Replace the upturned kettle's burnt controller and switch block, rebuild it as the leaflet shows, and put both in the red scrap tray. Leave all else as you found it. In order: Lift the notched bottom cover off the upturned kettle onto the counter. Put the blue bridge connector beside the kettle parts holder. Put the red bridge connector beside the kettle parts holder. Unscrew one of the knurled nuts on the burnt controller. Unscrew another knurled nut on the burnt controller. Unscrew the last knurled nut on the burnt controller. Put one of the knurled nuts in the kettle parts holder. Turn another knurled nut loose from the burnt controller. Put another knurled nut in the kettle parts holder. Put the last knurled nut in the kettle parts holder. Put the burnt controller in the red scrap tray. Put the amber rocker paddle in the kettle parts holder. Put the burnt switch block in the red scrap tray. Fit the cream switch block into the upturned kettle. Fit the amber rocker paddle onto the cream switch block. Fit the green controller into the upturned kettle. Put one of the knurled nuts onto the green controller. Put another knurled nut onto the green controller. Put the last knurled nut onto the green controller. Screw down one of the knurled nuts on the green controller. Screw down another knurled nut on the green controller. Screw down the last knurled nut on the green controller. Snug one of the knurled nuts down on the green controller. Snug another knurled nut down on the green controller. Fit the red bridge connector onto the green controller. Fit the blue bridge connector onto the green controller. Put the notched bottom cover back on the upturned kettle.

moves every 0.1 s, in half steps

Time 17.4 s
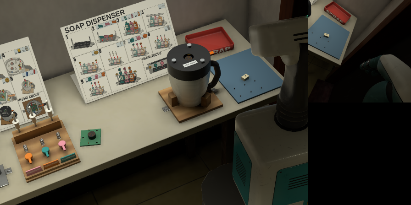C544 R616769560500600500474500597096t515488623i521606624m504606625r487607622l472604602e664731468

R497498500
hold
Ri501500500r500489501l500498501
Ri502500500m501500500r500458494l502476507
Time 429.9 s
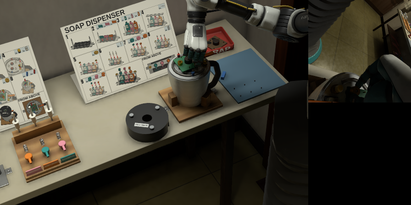C544 R509785592483598501498501400003t516533623i516560624m506543569r490540561l479540555e588753595

R503498494500602500500m500500497l500500498
R500498494500598500500m500500497r500501497l500500498
R497498494499594501500
R496498493500594503500t503511497m500501498r500501498l500501498
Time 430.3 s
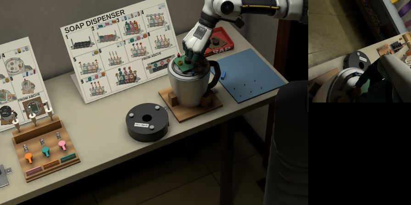C544 R509785592488599512435501424003t514533623i516560624m506543565r490541558l478540553e607744602

R496498493501592501500
R496498493501592501500
R496498496501590501500t504512497m500501498r500501499l500501499
R496498496500590500500
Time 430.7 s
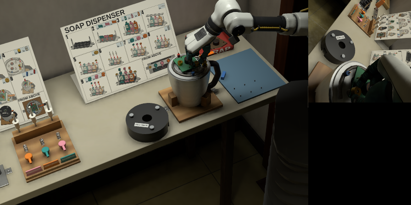C544 R509785592496599517403500477004t513533623i516560624m507544564r490541557l478541551e611757591

R496496496500570500500t502506499i501496499m500500499
R499496496501532499500t499500500i500499500m500499501r500499501l500499501
R500496497503488500500t500499500i500501500
R501494499503448500500
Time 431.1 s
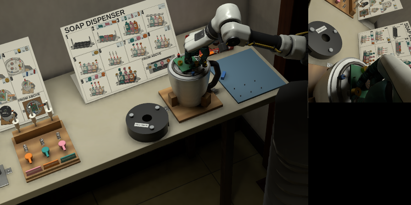C544 R509785592501599517400500502006t512531624i516561624m507544563r490541557l478541552e606767580

R503494500500422500500
R503494500499414499500
R501494499499414499500
R500496500500412500500
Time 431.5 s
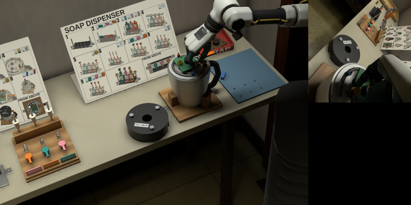C544 R509785592492598515414501448007t513531624i516562624m507544564r490541557l478541552e611746600

R499496501499410501500
R499496501499408501500t500501499
R500498500497406500500t502503500i500504501m500500511r500499509l501498508
R500500500499398499500t502504499i500499500m500500510r500499508l501498507
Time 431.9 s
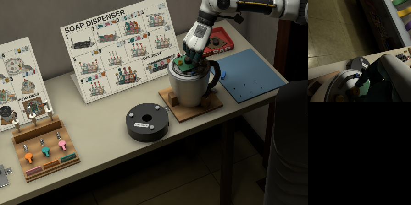C544 R509785592484598508462501408007t514531624i516563624m507543566r490540559l478540553e601747601

R500502500500392500500t502510498i501493498m500500505r500500504l501499504
R497502497500420500500t502513496i502488496m500500497r500500497l501501498
R497500494500468497500i501490497m500500497r500500497
R500498494500526497500t500512497m500500497r500500497l501501498
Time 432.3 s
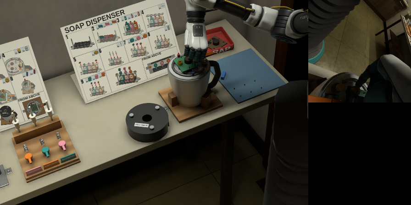C544 R509785592482598498512500401003t517534623i516561624m507543569r490540562l479540556e584754593

R503500494501574499500m500500497r500500497l500500498
R501500493500600500500l500500498
R500500492500602500500m500500497r500501497l500500498
R496500493500598500500
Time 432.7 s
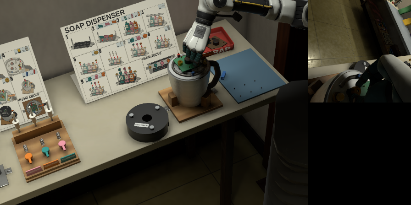C544 R509785592485599509455501410003t514534624i516561624m507544566r490540559l479540554e602747601

R496500493499594501500t502512496m500500497l500501498
R496498493499592501500m500501498r499501498
R496498493500592503500
R493498493501592501500
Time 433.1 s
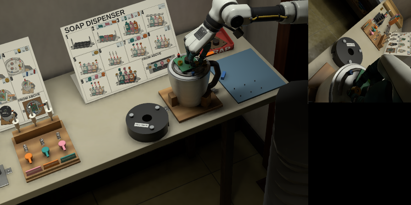C544 R509785592493599516411501455004t514534624i516561624m507544564r490541557l478541552e612748599

R493498496501590501500m500501499r500502499l500501499
R493498496500584500500t502509497i501493498r500501500
R496498496500552500500t501503499i501498499
R497496497501512499500t500499500i500501500m500499501r500499500l500499501
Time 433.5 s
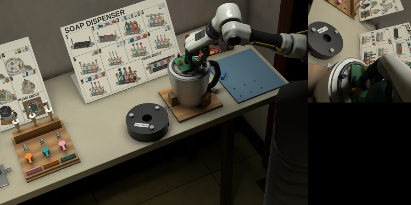C544 R509785592501599516400500505005t513533624i516561624m507545563r490542556l478542551e606768579

R500494500503466500500t501499500i500502500m500499501r500499500
R500494500501434501500
R503494500500418500500i499500500
R503496500499414499500i500498500
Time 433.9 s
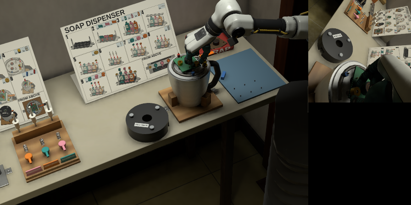C544 R509785592495598517405501468007t514531624i516563624m507544564r490541556l478541552e612753595

R501496499500414500500i500498500
R499496499499414501500
R499496501499410501500
R499496501497406500500i500498500
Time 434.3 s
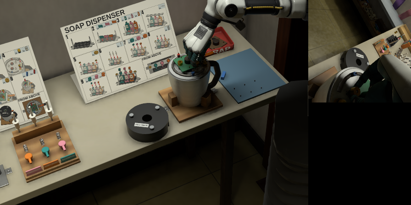C544 R509785592486598512440501420007t514531624i515562624m507544564r490541556l478541552e607743603

R500498500499402499500t501501500i500501501m499499511r500499510l501498508
R500502500499394499500t502506499i501496499m499499509r500499508l501499506
R499502499500404500500t502512497i502490497m500500504r500500503l501500503
R499500496500444500500t501513496i501488496m500500497r500500497l501501497
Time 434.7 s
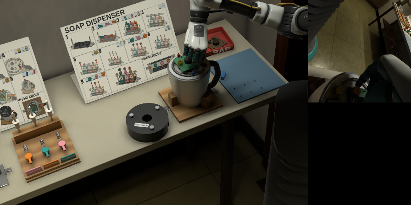C544 R509785592482598499505500400004t516533624i516561625m506543572r490540564l479540558e587753595

R500500494500496497500t500513496i501489497r500500497l501501498
R501500496500552497500m500500497r500500497l501501498
R501500493501590499500m500500497r500501497l500500498
R501500493500602500500m500500497l500500498
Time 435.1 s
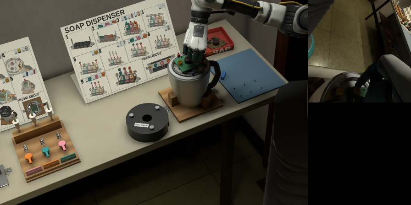C544 R509785592483598504481501402003t515534624i516560625m507543567r490541560l479541554e594750598

R499500493500600500500m500500497r500501497l500500498
R496500493500598500500
R496498493499594501500
R494500494500592503500m500501498r499501499l500501499
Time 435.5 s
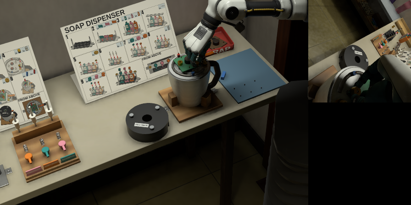C544 R509785592490599514424501435003t514533624i516560625m507543564r490541557l479541552e610744602

R494500494501592501500
R494500494500592500500
R494498497500590500500
R496498496500572500500
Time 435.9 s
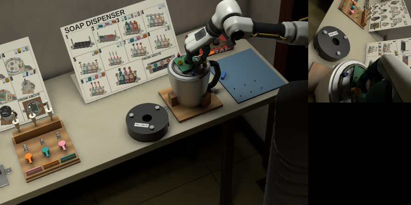C544 R509785592499599517400500492004t513533624i516560625m507544563r490542556l478542552e608763586

R499498496501540499500
Rt504513496m500501500r500501499l500500499
R499498499
hold
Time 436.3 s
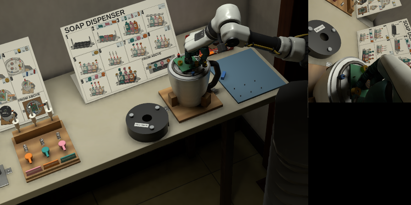C544 R509785592502599517400501508004t513533624i516560625m507545563r490543556l478542551e604769577

Rt504510497i501493497
Rt501503499i500498499
R499496499500496500500t500499500i500501500
R499492499496474501500t500497500i500503500
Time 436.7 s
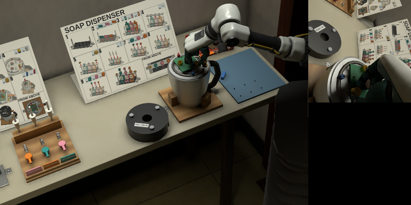C544 R509785592502599517400501506007t513531624i516561625m507545563r490543556l478542551e604769577

R500488500492450500500
R503490500490434499500t500499500
R503494500487428496500t500499500m500499501r500499501l500500501
R500496500487426496500t501498500i500501501m500500502r500500503l501498503
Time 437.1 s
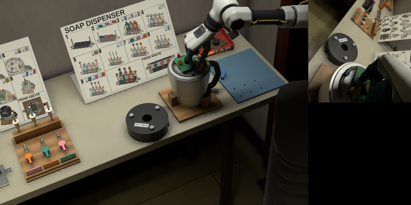C544 R510784592498600510408502461010t513530624i516564624m507545563r490542556l478542551e611749598

R496496501487426496500m500498507r500499504l501498505
R494496500487426493500m500499503
R494496497489428492500t501499500i499501500m500498504r500500503l500499503
R496498496491448494500m500499504r500501503l500500504
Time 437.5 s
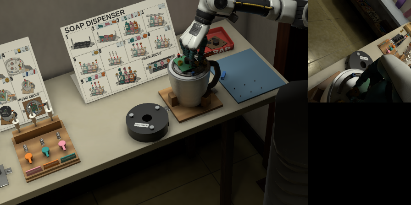C544 R509784592500600501438501421011t514528624i515565625m507543568r490542561l478539556e600748600

R500504497497476497500r500501503
R503504497r500500502l501500502
R503504497t501502500i501497500m499501503r500498504l501500501
Rt501504500i501495500
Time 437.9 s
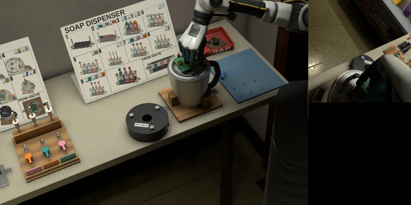C544 R509785592500600500443501418010t515529624i515565625m506542573r490541565l479539559e597750598

hold
Rt500498500i500495500m500501501
Rt500498500i500495500
Ri500495500
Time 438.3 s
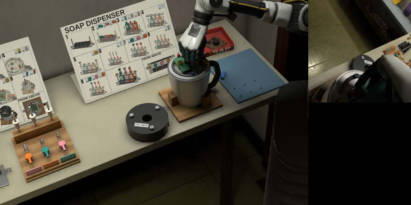C544 R509785592500600500442500418009t515528624i516560626m506543574r490541566l479539559e597750598

Ri501494500
Ri501493499
Rt500502500i500496499
Rt501511498i502488496m500500498r500500498l500500499
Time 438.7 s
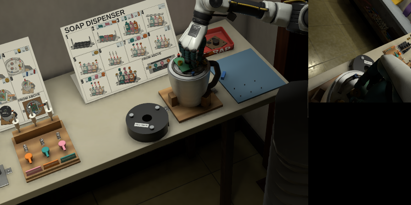C544 R509785592500600500442500418007t515528624i516557626m506544574r490541566l479539559e596750598

Rt502519495i504481492m500500497r500500497l500500497
Rt502521493i504477490m500500497l501500497
Rm500500497r500500497
R504498499500508500500t503521493i500477489m500500497r500500497l501501498
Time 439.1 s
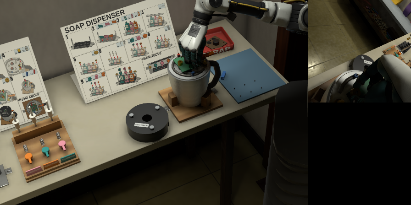C544 R509785592500600500442500418004t514531624i519556626m506544571r490540563l479539556e596750598

R501498499500520500500t504521493m500500497l500500498
R501498499500526500500t505521493m500500497r500500497l500500498
R501498499500528500500t507521493i502477490m500500497l500500498
R501498499500528500500
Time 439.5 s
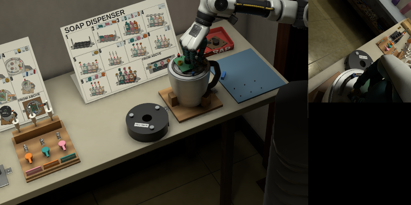C544 R509785592500600500429500430004t513531624i517556626m506544566r490540560l479540554e601748600

R500498500501528499500m500500497r500501497l500501498
R500500500501528499500
R500500500501528501500
R503500500501528501500t508522493m500501498r500501499l500501499
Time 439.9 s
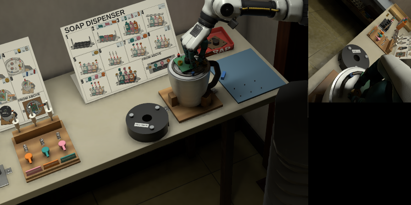C544 R509785592500600500417500444004t512531624i517556626m506544564r490541557l478541552e606746601

R501500501500528500500
R500500500501530499500
R500500500501530499500t511521493i504478490r499501499
R501500499501530499500
